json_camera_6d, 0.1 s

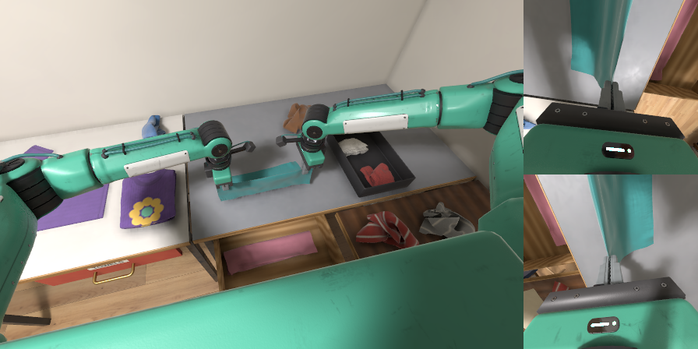R 144 -16 758, 0 58 82, -23 -79 56, 2. L -116 35 719, 0 58 81, 24 79 -56, 2. Base. Head -12 54. Camera 1507, 0 -59 -81
{"right": {"position": [0.144, -0.016, 0.758], "rotation": [-0.973, 0.188, -0.136, -0.232, -0.793, 0.563], "gripper": 0.002}, "left": {"position": [-0.116, 0.035, 0.719], "rotation": [0.971, -0.194, 0.142, 0.240, 0.791, -0.562], "gripper": 0.002}, "base": [0.000, 0.000, 0.000], "head": [-0.211, 0.942]}

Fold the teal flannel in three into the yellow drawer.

{"right": {"position": [0.145, -0.024, 0.747], "rotation": [-0.973, 0.189, -0.134, -0.231, -0.793, 0.564], "gripper": 0.003}, "left": {"position": [-0.116, 0.028, 0.708], "rotation": [0.971, -0.195, 0.141, 0.240, 0.791, -0.562], "gripper": 0.003}, "base": [0.000, 0.000, 0.000], "head": [-0.212, 0.942]}
